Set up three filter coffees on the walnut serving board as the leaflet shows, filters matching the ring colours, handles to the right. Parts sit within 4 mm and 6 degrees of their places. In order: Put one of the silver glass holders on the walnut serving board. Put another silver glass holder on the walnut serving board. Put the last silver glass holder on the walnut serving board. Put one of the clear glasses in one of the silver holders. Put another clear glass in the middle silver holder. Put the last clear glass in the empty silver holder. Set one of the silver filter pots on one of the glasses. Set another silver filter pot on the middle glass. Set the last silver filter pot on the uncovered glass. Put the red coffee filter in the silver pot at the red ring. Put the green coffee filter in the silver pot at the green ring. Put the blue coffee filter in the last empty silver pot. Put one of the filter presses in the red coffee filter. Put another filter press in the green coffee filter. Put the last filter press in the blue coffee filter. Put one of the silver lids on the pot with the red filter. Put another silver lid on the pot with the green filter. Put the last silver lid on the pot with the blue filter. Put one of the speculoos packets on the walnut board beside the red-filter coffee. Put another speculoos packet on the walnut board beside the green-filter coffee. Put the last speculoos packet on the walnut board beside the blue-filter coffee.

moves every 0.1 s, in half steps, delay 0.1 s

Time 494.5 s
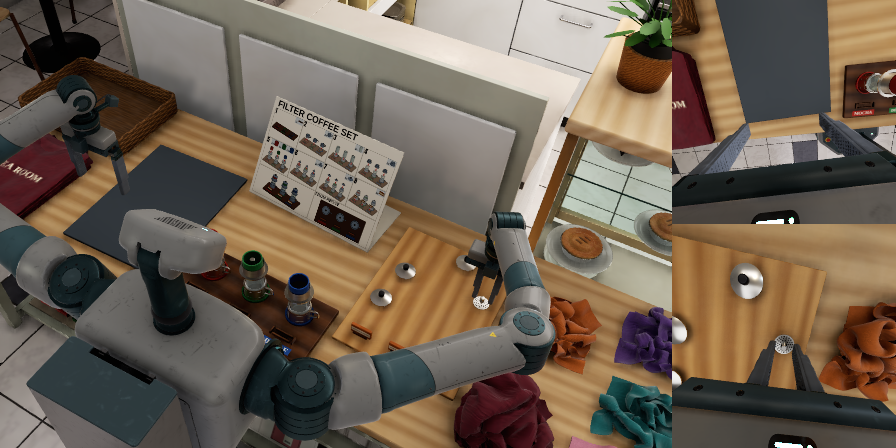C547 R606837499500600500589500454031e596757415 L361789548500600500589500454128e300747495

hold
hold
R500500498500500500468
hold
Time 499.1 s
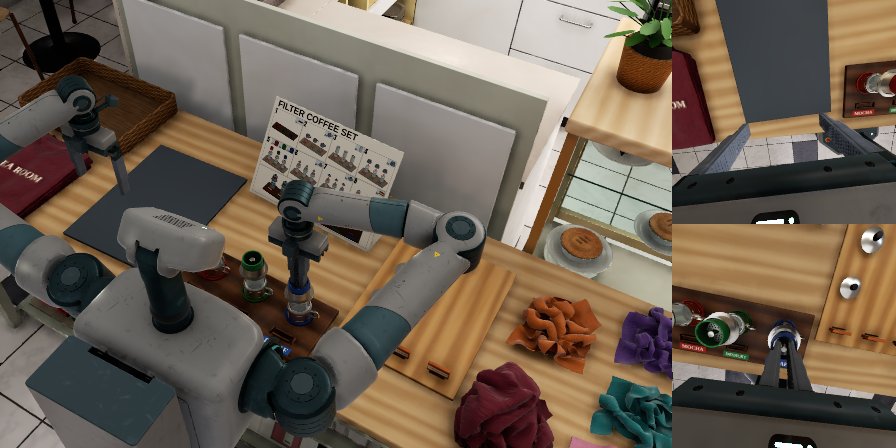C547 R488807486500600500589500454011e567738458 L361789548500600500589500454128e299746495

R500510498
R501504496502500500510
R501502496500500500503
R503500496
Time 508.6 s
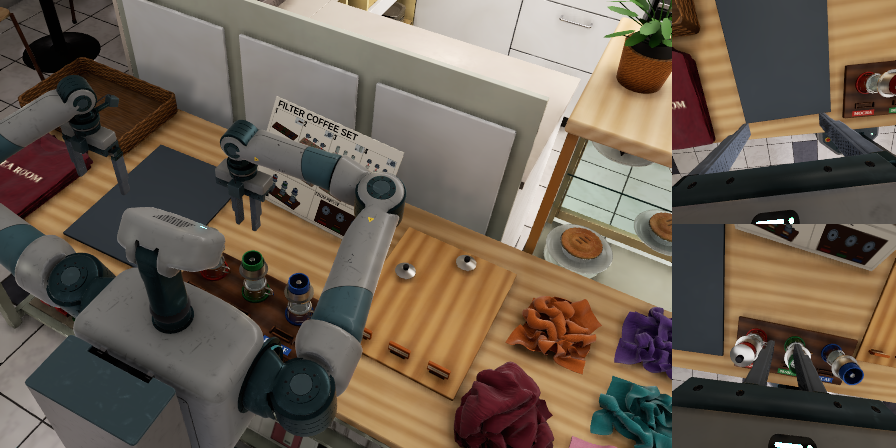C547 R458797521500600500589500454035e530733480 L361789548500600500589500454128e300746495

R622526500
R622526500
R622528500
R622530500e578518453
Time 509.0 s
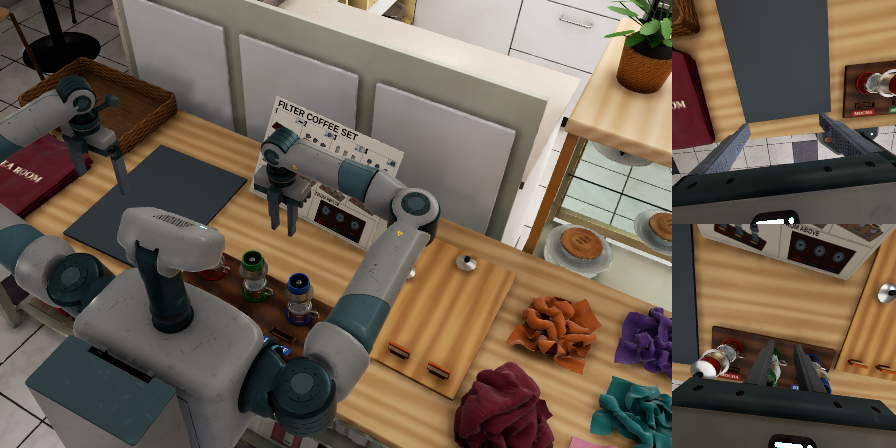C547 R479802521500600500589500454035e547737472 L361789548500600500589500454128e300746495

R622532500
R620534499
R618534499
R620536499
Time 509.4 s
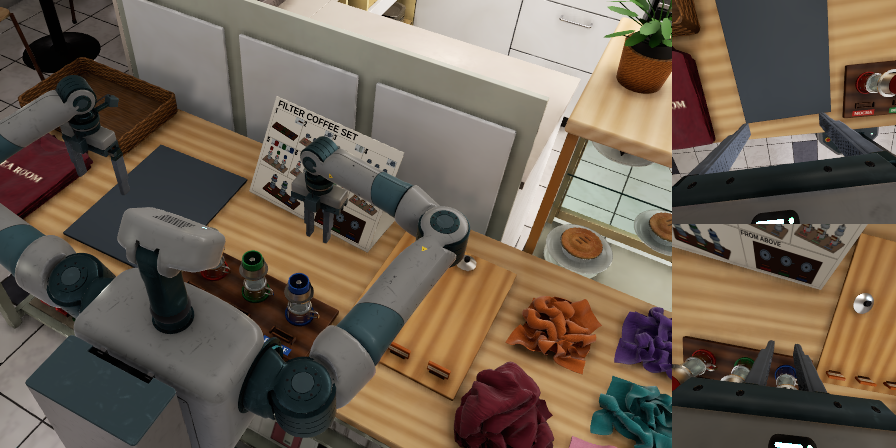C547 R501808522500600500589500454035e561740464 L361789548500600500589500454128e299746495

R620536501
R620538501
R618540499
R618540499
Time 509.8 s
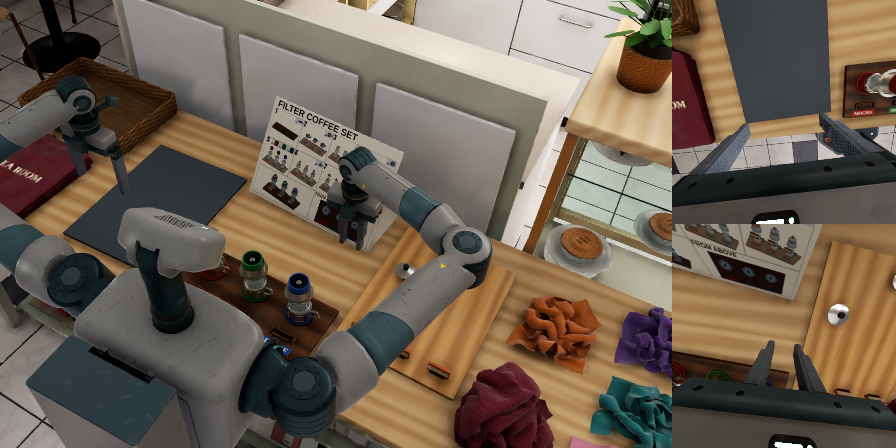C547 R522815523500600500589500454035e571745454 L361789548500600500589500454128e299746495

R616542499
R616544500
R614548500
R608550499
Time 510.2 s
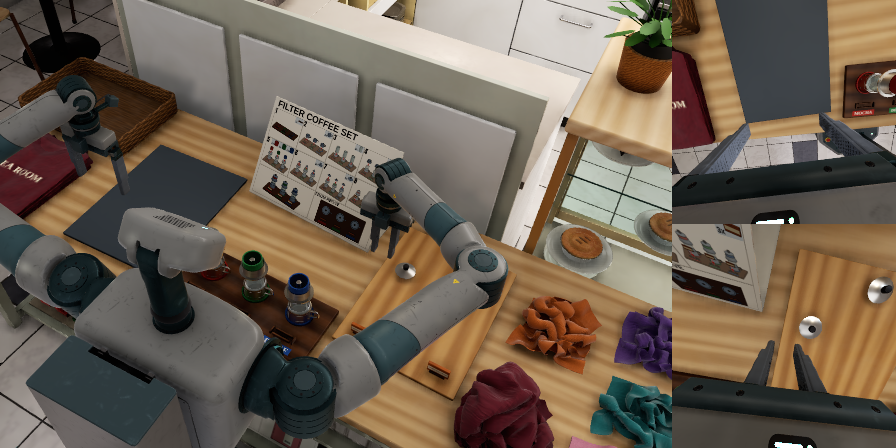C547 R543823523500600500589500454035e579750447 L361789548500600500589500454128e299746495

R582544498
R555534500
R529520499
hold
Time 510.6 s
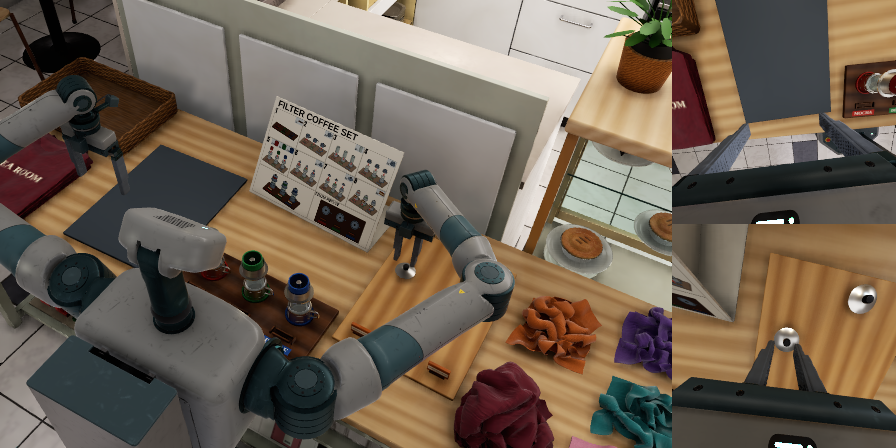C547 R557830523500600499589500454035e582755442 L361789548500600500589500454128e299746495

hold
hold
R501510496
R501522496
R501530496
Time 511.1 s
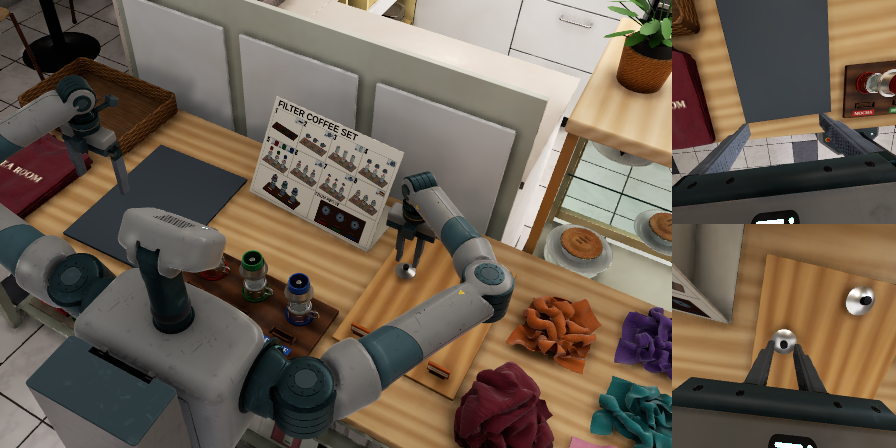C547 R558831523500600500589500454035e582756442 L361789548500600500589500454128e299746495

R501530496
R500522498
R500514498e498500502
Re498498502
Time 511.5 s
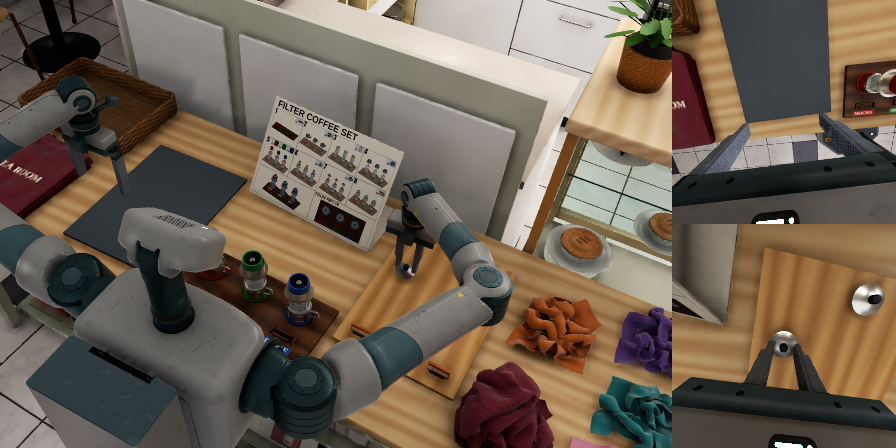C547 R558837523500600500589500454035e582759442 L361789548500600500589500454128e299746495

hold
hold
R500500498500500500476
R500498498
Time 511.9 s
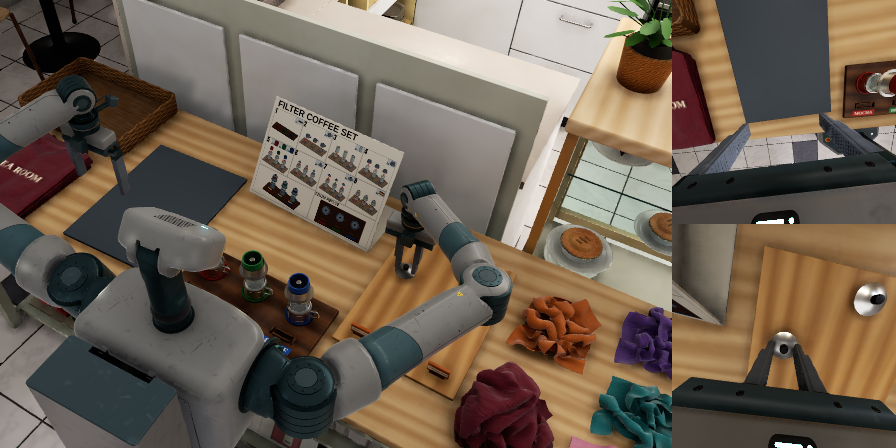C547 R558838523500600500589500454035e582758442 L361789548500600500589500454128e299746495

R500498498
hold
R501496496
R495484495502500500496
R485468495
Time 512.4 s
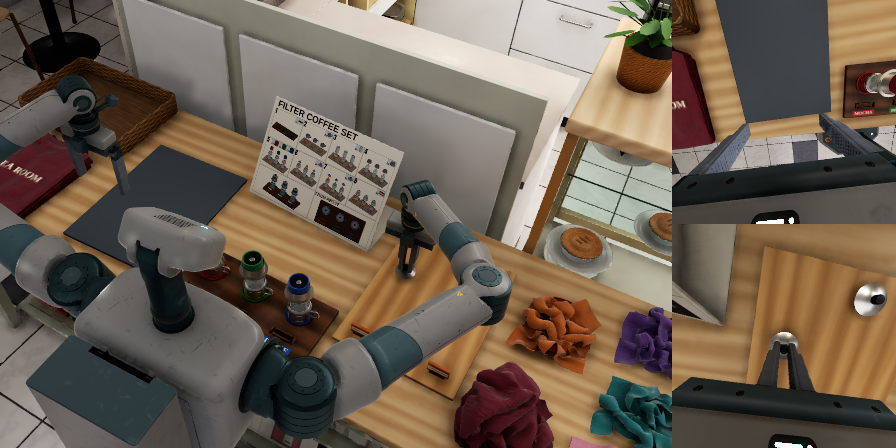C547 R558838523500600500589500454015e582758442 L361789548500600500589500454128e299746495

R455450490
R424440482
R400436478
R391436474
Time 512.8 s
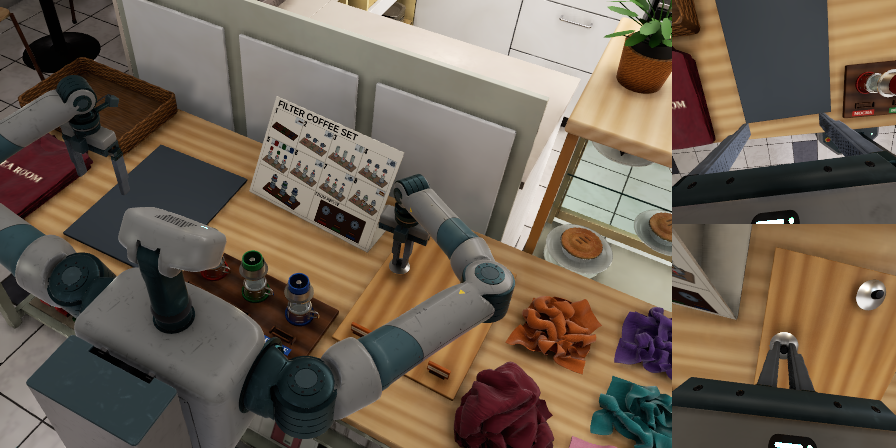C547 R551831522500600501589500454014e582755442 L361789548500600500589500454128e299746495

R387440474498500502500
R385442473
R385444475
R383446473
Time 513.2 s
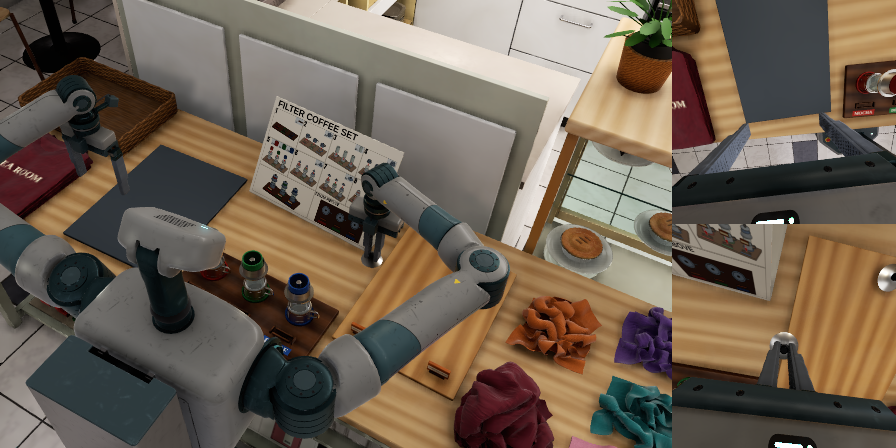C547 R531820518501600501589500454014e579749447 L361789548500600500589500454128e299746495

R381448473e457464545
R381450473
R381450473
R381452473
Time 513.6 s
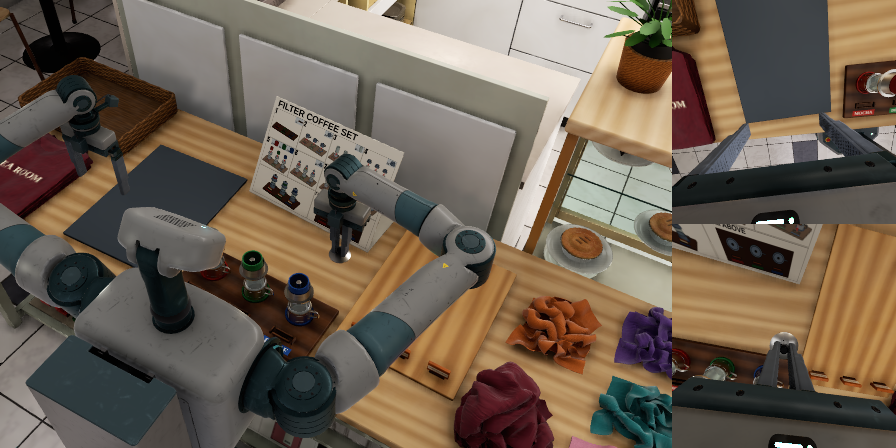C547 R510811513501600500589500454014e571743454 L361789548500600500589500454128e299746495

R381454474
R379456472
R379458474
R379462472
